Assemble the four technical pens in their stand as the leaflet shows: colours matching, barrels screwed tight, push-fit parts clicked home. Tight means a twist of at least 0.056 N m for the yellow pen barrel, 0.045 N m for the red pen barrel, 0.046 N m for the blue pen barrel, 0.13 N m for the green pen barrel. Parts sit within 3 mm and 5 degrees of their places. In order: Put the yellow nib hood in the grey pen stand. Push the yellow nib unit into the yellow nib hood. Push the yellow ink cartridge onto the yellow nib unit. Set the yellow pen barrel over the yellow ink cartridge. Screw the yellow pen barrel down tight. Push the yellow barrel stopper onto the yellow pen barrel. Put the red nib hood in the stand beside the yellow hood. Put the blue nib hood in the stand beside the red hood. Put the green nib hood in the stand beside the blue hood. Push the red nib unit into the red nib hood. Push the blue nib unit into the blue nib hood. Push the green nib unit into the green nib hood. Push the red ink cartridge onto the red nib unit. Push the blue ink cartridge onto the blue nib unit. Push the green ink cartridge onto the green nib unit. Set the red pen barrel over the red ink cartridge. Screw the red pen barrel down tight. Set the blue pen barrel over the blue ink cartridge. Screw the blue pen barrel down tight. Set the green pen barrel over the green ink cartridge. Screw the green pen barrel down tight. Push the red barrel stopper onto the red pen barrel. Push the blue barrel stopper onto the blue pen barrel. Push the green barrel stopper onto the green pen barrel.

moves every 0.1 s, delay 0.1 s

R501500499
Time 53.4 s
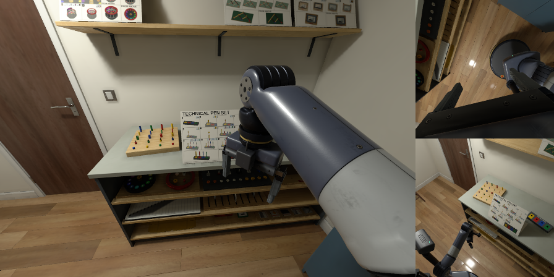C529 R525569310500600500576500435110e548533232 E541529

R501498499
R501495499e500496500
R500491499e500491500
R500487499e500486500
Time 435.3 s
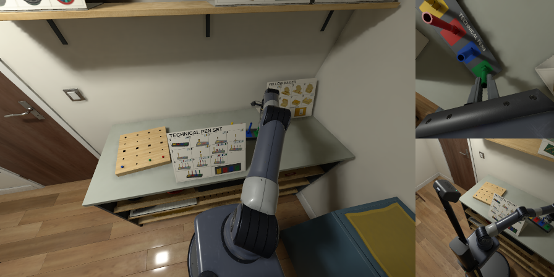C549 R590667424500600499535500594013e563586346 E491549

R500500500501553500500
R500500500502552500500
R500500500502552500500
R500500500502553500500
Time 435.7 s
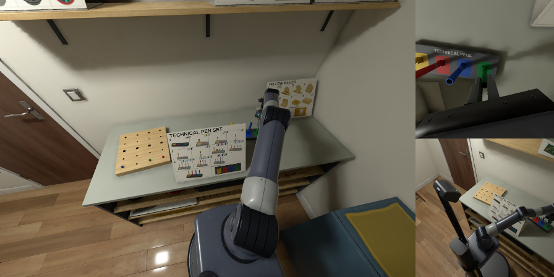C549 R590667423500600499592500539013e563586347 E491549

R500500501501552500500
R500500501501552500500
R500500501502553500500
R500500500502553499500
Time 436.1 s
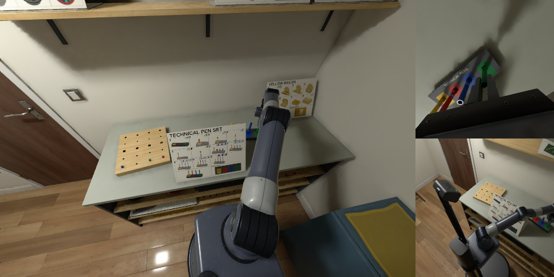C549 R590667423500600499592500461013e563587347 E491549

R501500500502553499500
R501500500501553500500
R500500500501554500500
R500500500501550500500
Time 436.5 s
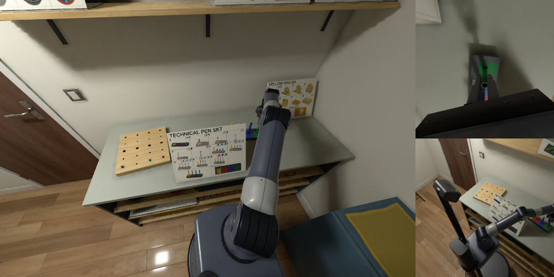C549 R590667424500600500536500407013e563586346 E491549

R499500499501531500500
hold
R499500500501502500500
hold
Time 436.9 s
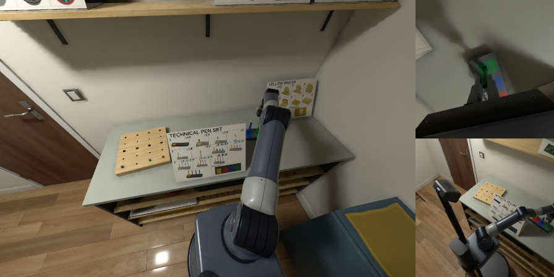C549 R590667424501600500500500400013e563586346 E491549

R500500500500501501517
hold
R500500499501500500500
hold
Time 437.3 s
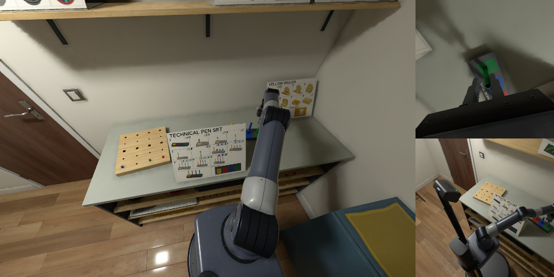C549 R590667424500600499499499400025e563587347 E491549

hold
hold
hold
hold
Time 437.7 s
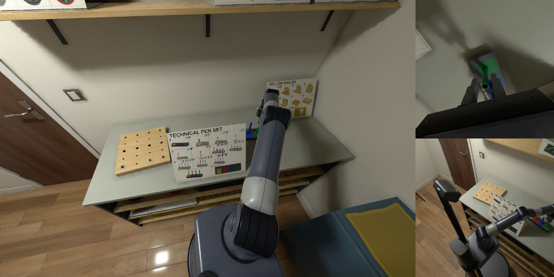C549 R590668424500600500499500400030e563586346 E491549

hold
R499487499
R498475499
R492469498500498500500
R484471496500496500500
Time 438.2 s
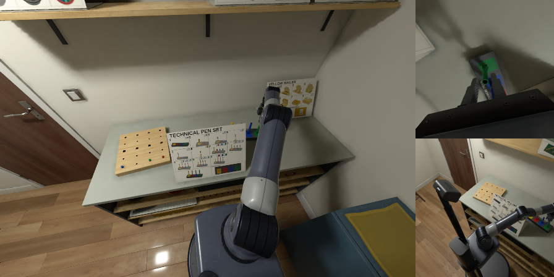C549 R590664424500600500499500400030e563583345 E491549

R470478495500494499500
R458486493500492498500
R451493491500490498500
R448497490500489498500
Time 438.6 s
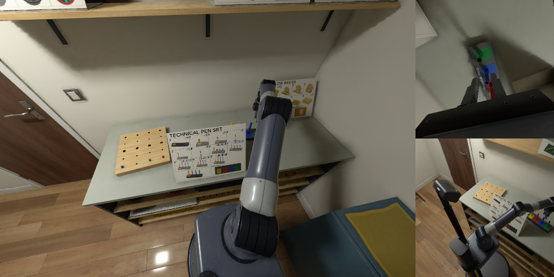C549 R577653422502600501508500400030e555572342 E491549

R447499491500488498500
R446499491500488498500
R446499490501489498500
R447499491501489498500
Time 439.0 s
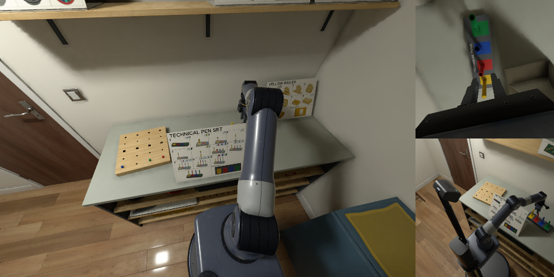C549 R554653418505600501525500403030e543562338 E491549

R446499491500489498500
R446499491500489498500
R446499491501488498500
R446499491501488499500
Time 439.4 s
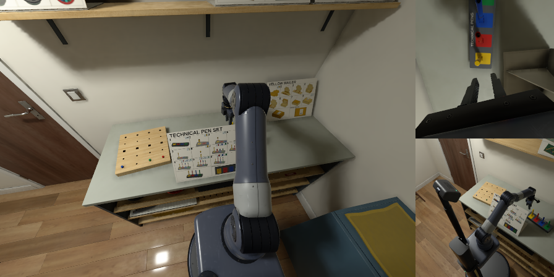C549 R530652414508600503541500409030e530557335 E491549

R447499491501489499500
R447499492502489498500
R446499491502489498500
R447499491501489499500
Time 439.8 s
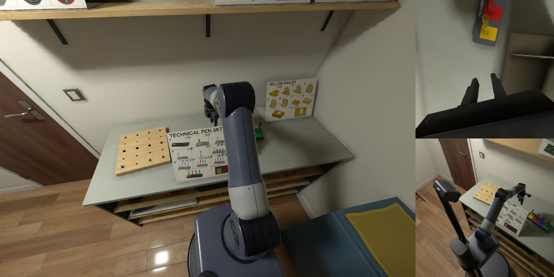C549 R506652410511599507557500418030e518556332 E491549

R447499492501488499500
R446499492501488499500
R447499490501489499500
R447499490502489499500
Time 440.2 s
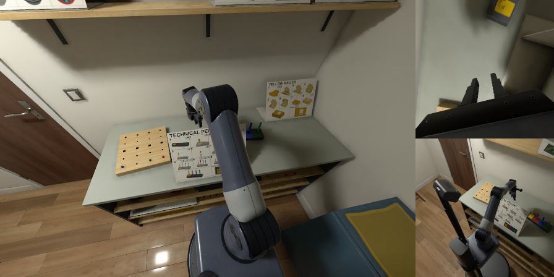C549 R483652406511599511570500429030e507558330 E491549

R447499490502489499500
R447500488502488499500
R448499485502488499500
R449499483502488499500
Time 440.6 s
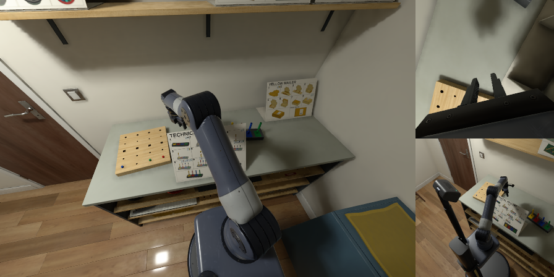C549 R462652402512598515580499440030e495562327 E491549

R450499479502487499500
R455499473502487499500
R465499464503488500500
R476500456503489500500
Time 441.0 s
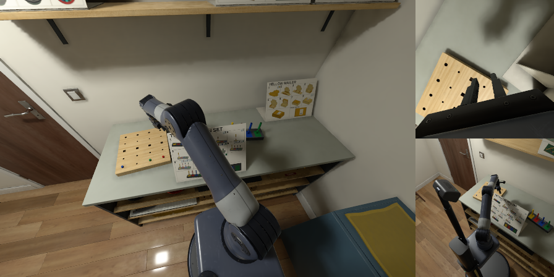C549 R439653394510598520590499457030e484565321 E491549

R489510456501491500500
R496522461501494500500
R500531472501496500500
R500535481500497500500
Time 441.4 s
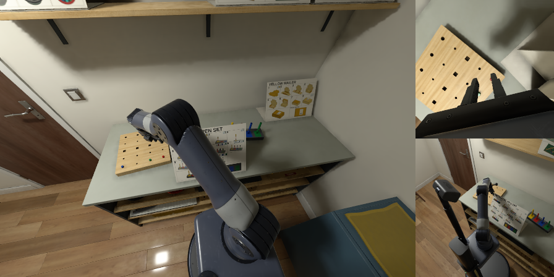C549 R430656376508597524596500471030e481558312 E491549

R501536490
R501535494
R501527497
R501518498500499501500
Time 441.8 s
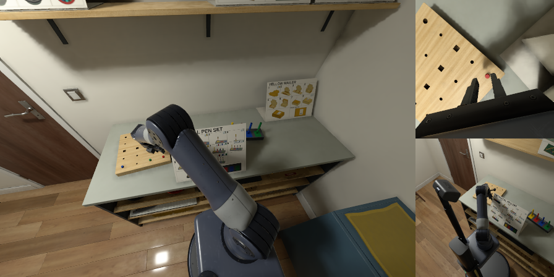C549 R430673369507597525597499474030e477563312 E491549

R501508499
hold
hold
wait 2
R502499500
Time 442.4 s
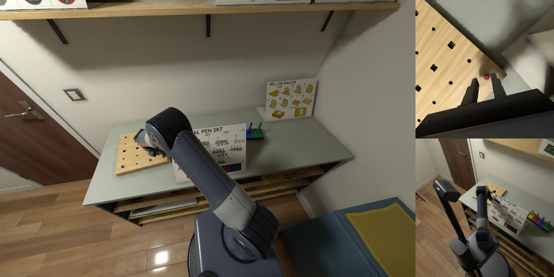C549 R430679368506597525597500475030e476566313 E491549

hold
hold
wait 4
R503506499
R504513499
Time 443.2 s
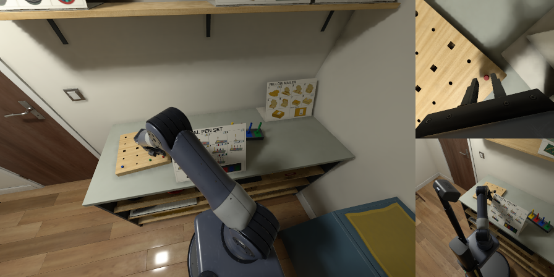C549 R430679369506597525597500475030e476565314 E491549

R503514499
R501510499
R501504499
hold
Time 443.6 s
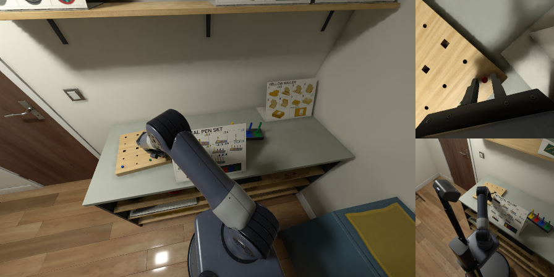C549 R431684368506597525597500475030e475568315 E491549

hold
R501499500500500500470
hold
hold
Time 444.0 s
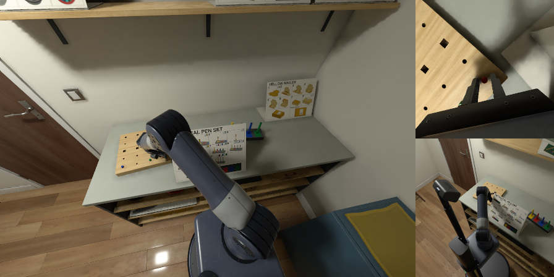C549 R431684368506597525597500475024e475568315 E491549

hold
hold
hold
R501489500
R501480502
